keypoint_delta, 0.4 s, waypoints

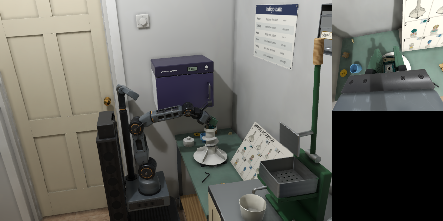R 253 698 1569, 84 53 12, 15 -2 -99, 29. Base. Camera 963, -2 36 93, 100 6 0

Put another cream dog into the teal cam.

R500500500498500512502500488
